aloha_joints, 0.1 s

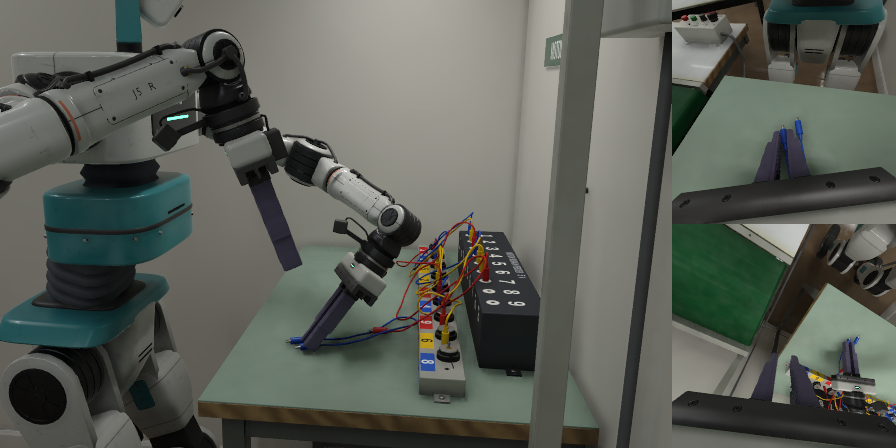R joints 60 75 -41 132 87 -93 33, 397 -288 1029, 32 12 -94, -34 94 0, 22. L joints 67 4 -89 53 107 -90 66, 384 -22 797, -58 -21 -79, -34 94 0, 11. Torso joints 378. Base. Camera 551 -1053 1251, -12 97 -22, 99 12 1
[1.166, 0.076, -1.549, 0.927, 1.868, -1.575, 1.158, 0.08, 1.051, 1.317, -0.721, 2.305, 1.516, -1.617, 0.576, 0.17, 0.378, 0.000, 0.000, 0.000]

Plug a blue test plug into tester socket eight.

[1.174, 0.090, -1.546, 0.965, 1.862, -1.569, 1.180, 0.00, 1.052, 1.317, -0.721, 2.306, 1.517, -1.617, 0.576, 0.17, 0.378, 0.000, 0.000, 0.000]
